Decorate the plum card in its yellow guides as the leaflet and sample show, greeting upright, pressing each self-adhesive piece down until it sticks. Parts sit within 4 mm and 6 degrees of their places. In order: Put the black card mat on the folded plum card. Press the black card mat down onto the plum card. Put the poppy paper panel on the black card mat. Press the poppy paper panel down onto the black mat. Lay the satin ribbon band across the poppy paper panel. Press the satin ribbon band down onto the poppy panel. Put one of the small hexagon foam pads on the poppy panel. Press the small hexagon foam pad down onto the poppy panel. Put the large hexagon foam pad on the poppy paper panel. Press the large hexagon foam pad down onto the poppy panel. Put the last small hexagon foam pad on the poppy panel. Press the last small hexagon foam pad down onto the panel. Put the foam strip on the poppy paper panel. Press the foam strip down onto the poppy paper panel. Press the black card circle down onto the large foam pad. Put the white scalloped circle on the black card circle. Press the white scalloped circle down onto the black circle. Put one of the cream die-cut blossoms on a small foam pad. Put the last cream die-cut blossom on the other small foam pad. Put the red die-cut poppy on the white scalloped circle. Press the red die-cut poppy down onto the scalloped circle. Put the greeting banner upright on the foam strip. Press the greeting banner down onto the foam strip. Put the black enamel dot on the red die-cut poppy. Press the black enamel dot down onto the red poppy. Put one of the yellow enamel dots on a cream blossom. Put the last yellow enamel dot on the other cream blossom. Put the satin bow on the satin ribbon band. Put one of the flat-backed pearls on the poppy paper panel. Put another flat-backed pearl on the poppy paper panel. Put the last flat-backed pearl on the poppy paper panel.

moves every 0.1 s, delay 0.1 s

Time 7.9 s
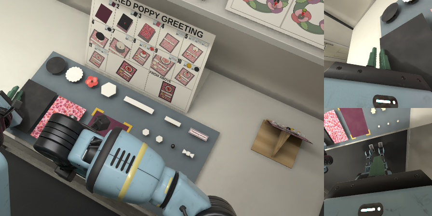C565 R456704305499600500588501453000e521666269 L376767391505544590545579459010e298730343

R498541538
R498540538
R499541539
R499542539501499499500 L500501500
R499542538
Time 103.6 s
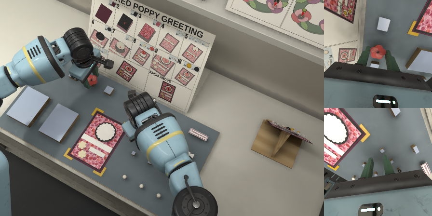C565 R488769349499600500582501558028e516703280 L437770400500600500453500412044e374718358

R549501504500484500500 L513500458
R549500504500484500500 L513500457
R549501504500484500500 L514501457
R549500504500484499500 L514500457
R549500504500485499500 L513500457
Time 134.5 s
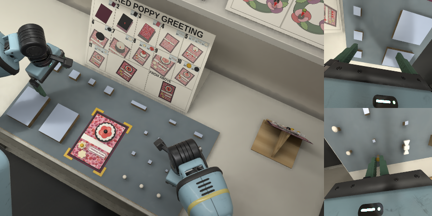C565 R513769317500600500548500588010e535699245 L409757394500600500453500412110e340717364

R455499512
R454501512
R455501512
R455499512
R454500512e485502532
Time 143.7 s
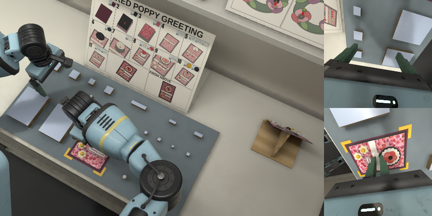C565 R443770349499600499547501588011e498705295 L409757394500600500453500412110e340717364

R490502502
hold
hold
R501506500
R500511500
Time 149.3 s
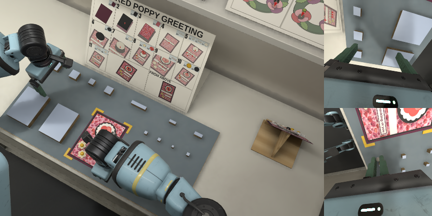C565 R461769323499600500547501588010e521703274 L409757394500600500453500412110e340716364

R455505525
R458509522
R474507513
R491502505
hold
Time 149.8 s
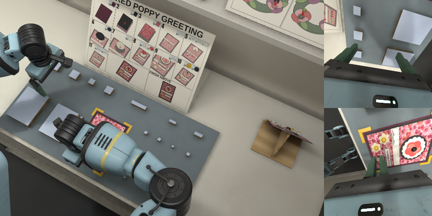C565 R442772333500600499547501588010e504706291 L409757394500600500453500412110e340717364

hold
hold
hold
R500508501
R500514501
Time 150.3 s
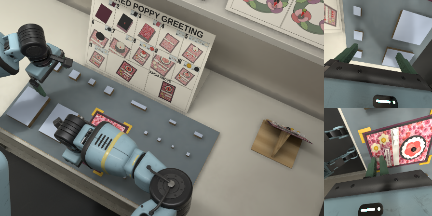C565 R442772333499600500547500588010e504706291 L409757394500600500453500412110e340717364

R499514500
R500509500
R500504500
hold
hold
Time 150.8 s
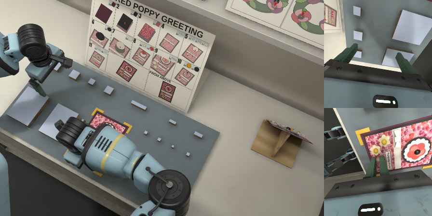C565 R442776333500600500547500588010e503708290 L409757394500600500453500412110e340716364

hold
R500502500
R500501500500500500505
hold
hold
hold
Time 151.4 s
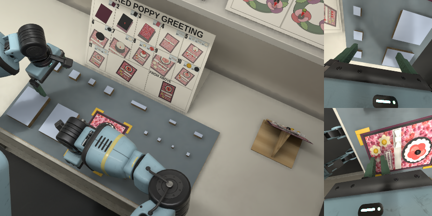C565 R442776333500600500547501588015e503709291 L409757394500600500453500412110e340717364

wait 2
R500498500
R500490500
R503483499
R517483491
R531488482500500500506e528488478
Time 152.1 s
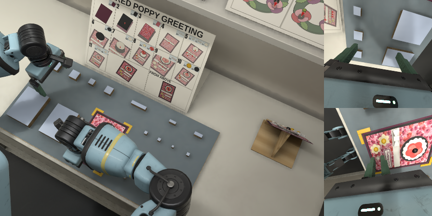C565 R442772333500600500547500588015e504707290 L409757394500600500453500412110e340717364

R539494479e532490472
R540498479e531493469
R539501478
R539499479
R539500478
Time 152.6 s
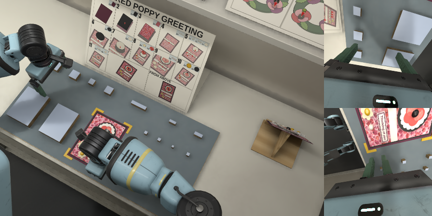C565 R461769323499600500547500588021e520702275 L409757394500600500453500412110e340717364

R540500478
R539500479499500500500
R536500480
R522500488
R508500496
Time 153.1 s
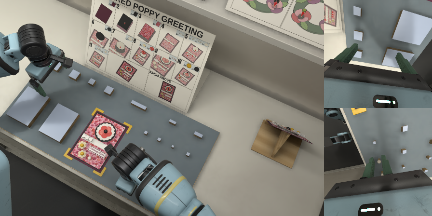C565 R482769311499600500547500588021e532701255 L409757394500600500453500412110e340717364

hold
hold
R500506500e499499502
R500512500
R500511500
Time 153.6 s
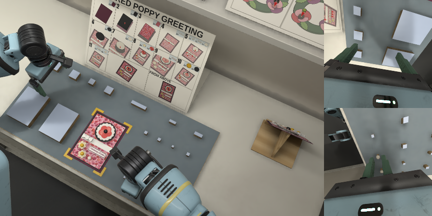C565 R484770310500600500547500588021e532700253 L409757394500600500453500412110e340717364

R500506500
R500502500
hold
hold
R500500500500500500487
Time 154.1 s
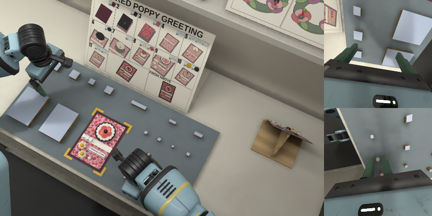C565 R484773310500600500547500588021e532701253 L409757394500600500453500412110e340717364

hold
hold
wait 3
R500499500
R500493500
R497487502
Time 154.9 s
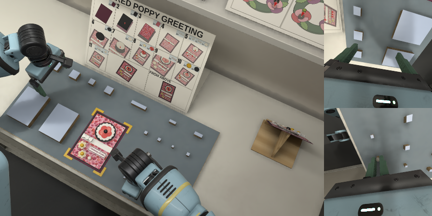C565 R484773310500600500547500588010e532701253 L409757394500600500453500412110e340717364

R481489510
R464495519
R456499524
R455500526e474503545
R455501525e472502543
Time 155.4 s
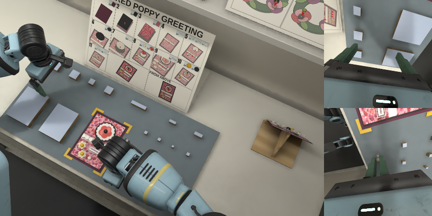C565 R469769318500600500547501588010e526702266 L409757394500600500453500412110e340717364

R456501524
R455505524
R458508523501500500500
R474507514
hold
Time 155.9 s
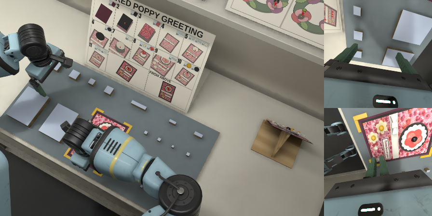C565 R446771331500600499547501588010e509705287 L409757394500600500453500412110e340717364

hold
R501500499
R500502500
R500508500
R500513500
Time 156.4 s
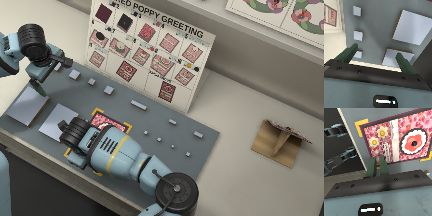C565 R445772331500600500547500588010e507706288 L409757394500600500453500412110e340717364

R500513499
R501509500
hold
R500504500
hold
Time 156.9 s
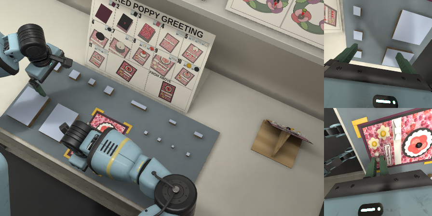C565 R445776331500600500547500588010e507708288 L409757394500600500453500412110e340716364

hold
R500502500
R501501500500500500505
hold
hold
hold
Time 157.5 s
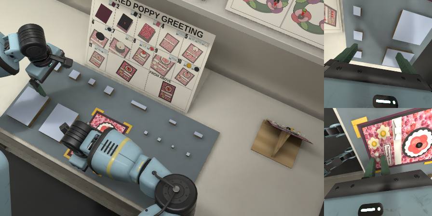C565 R445776331500600500547500588016e507709288 L409757394500600500453500412110e340717364

R500499500
R500491500e501492502
R503482499e504487500
R517482491e515487489
R532488483500500500506
R539494478
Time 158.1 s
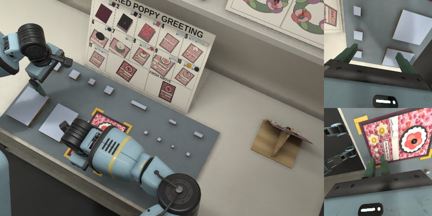C565 R448771330500600500547500588015e510704286 L409757394500600500453500412110e340716364

R540498478
R540500479499500500500
R540500478
R539500478
R540500478e520492461
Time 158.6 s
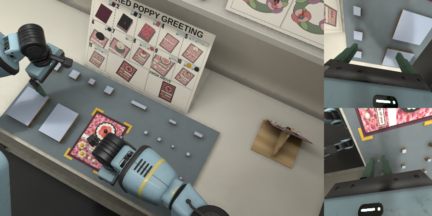C565 R470769318500600500547500588021e526702267 L409757394500600500453500412110e340717364

R540501478e517492461
R540500478e515493460
R540500478
R537499480
R523499488
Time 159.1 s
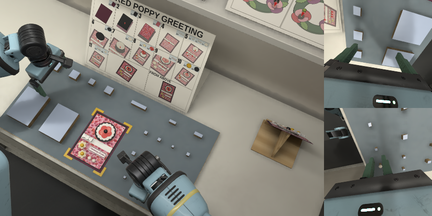C565 R491769306500600500547500588021e535699245 L409757394500600500453500412110e340717364

hold
hold
hold
R500507500
R500512500
